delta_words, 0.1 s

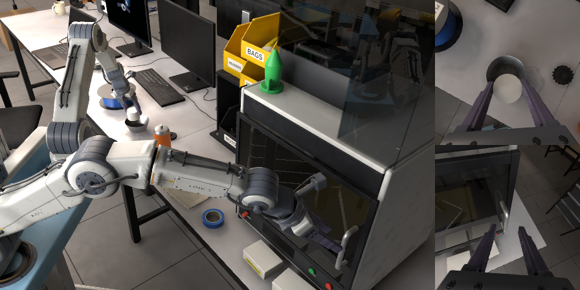R 242 649 562, 69 71 15, 21 0 -98, 44. L -375 868 1473, 13 94 32, 93 -1 -36, 55. Camera 1733, 0 58 81, 100 0 0

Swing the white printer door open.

R right 22 down 22 away 6 tipaway 0 L right 6 down 30 away 20 tipaway 0 close 10
